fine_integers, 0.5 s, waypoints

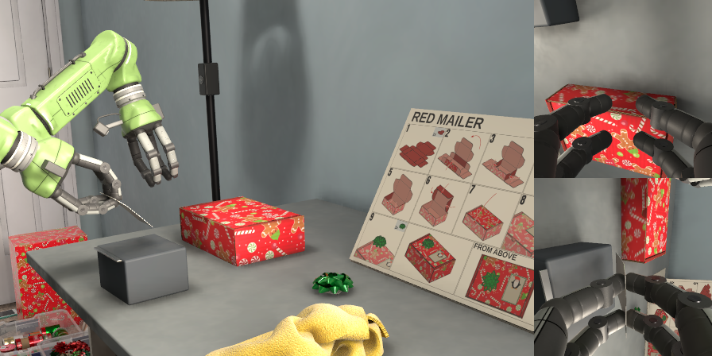R 429 83 920, 82 6 -57, 57 4 82, 0, tips 18 -3 146, 18 8 146, -18 7 146, -18 -4 146. L 588 248 913, 21 -30 -93, 3 95 -30, 20, tips 18 18 147, 18 -17 147, -18 -17 147, -18 18 146. Base. Camera 86 -1079 1169, 48 86 -19, 87 -49 -5
42880,8283,92012,15944,17120,8961,0,1800,-321,14594,1842,780,14572,-1842,749,14562,-1842,-370,14551,58759,24758,91324,35,28928,-4444,1965,1845,1816,14671,1842,-1749,14680,-1842,-1738,14675,-1842,1773,14650,0,0,0

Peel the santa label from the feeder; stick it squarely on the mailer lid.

43156,8821,91822,15939,17146,8883,0,1802,898,13988,1842,-1047,13605,-1842,-1033,13656,-1842,1330,13629,59028,25302,90955,17,28953,-4541,2009,1845,1814,14675,1842,-1756,14682,-1842,-1770,14685,-1842,1805,14701,6256,11369,1
